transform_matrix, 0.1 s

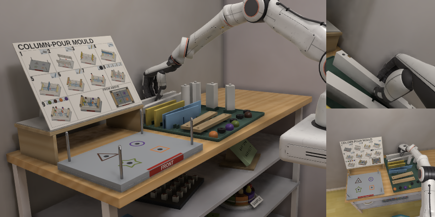R 904 -133 76, 17 2 -98, 98 11 18, 20, tips 21 44 177, 30 86 178, 6 84 178, -18 84 173, -40 85 155. Base. Camera -174 1159 426, 60 -76 -23, -79 -61 -4
matrix: -0.115 0.978 0.174 0.904 0.993 0.113 0.018 -0.133 -0.002 0.175 -0.985 0.076; gripper: 0.020; thumb: 0.021 0.044 0.177; index: 0.030 0.086 0.178; middle: 0.006 0.084 0.178; ring: -0.018 0.084 0.173; little: -0.040 0.085 0.155
base: 0.000 0.000 0.000

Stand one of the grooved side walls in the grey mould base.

matrix: -0.115 0.978 0.174 0.903 0.993 0.114 0.018 -0.132 -0.002 0.175 -0.985 0.076; gripper: 0.005; thumb: 0.022 0.051 0.175; index: 0.030 0.081 0.177; middle: 0.006 0.083 0.177; ring: -0.018 0.079 0.173; little: -0.039 0.082 0.155
